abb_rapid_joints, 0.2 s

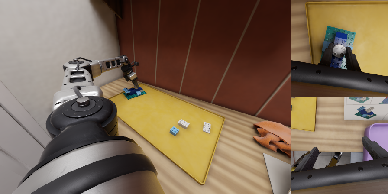R joints -23 141 56 129 -53 58 33, 327 -92 247, 27 22 -94, 64 -77 0, 110. L joints 83 98 -89 62 -73 66 -35, 335 710 73, 41 3 -91, 8 -100 0, 30. Torso joints 326. Base. Head 62 34. Camera 81 77 418, 39 74 -55, 88 -47 0
T_ROB_R: MoveAbsJ [-22.6,141.5,56.4,129.1,-52.6,58.0,32.6], vmax, fine, tool0;
T_ROB_R: g_MoveTo 110.0;
T_ROB_L: MoveAbsJ [83.5,97.9,-88.7,62.3,-73.4,65.5,-34.5], vmax, fine, tool0;
T_ROB_L: g_MoveTo 30.1;
Set_torso [325.5];
Set_base [0.0,0.0,0.0];
Set_head [62.2,33.7];

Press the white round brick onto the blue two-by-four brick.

T_ROB_R: MoveAbsJ [-22.8,141.8,56.5,128.8,-52.5,58.0,32.6], vmax, fine, tool0;
T_ROB_L: MoveAbsJ [82.7,97.4,-90.3,61.8,-72.0,63.7,-35.1], vmax, fine, tool0;
T_ROB_L: g_MoveTo 0.0;
Set_base [0.1,0.0,0.0];
